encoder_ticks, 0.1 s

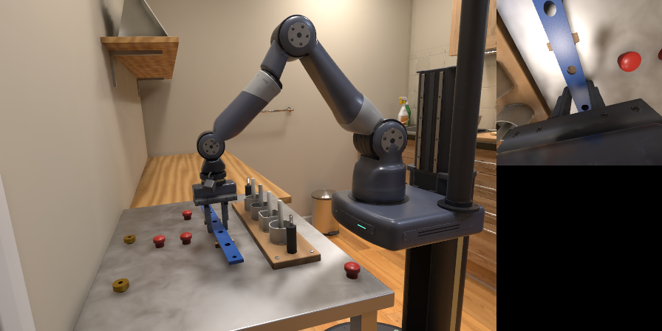R joints 6 47 85 0 47 83, 531 -48 20, 0 0 -100, 100 2 0, 32. Torso joints 529. Base. Camera 644 725 342, -26 -95 -20, -96 27 -6
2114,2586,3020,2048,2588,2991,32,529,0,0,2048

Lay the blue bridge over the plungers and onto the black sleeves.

2113,2576,3020,2048,2598,2993,1,529,0,0,2048
